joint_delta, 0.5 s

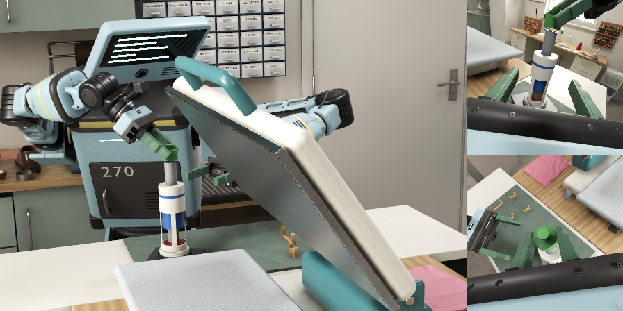R joints 142 2 -93 58 -53 52 -22, 605 163 268, 19 74 -64, 97 -25 0, 35. L joints -7 104 26 133 132 17 140, 521 232 183, 77 -63 -6, -63 -77 0, 82. Torso joints 370. Camera 2248 370 622, -98 -4 -22, -3 100 -3

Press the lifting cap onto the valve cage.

R490505494515493487503466
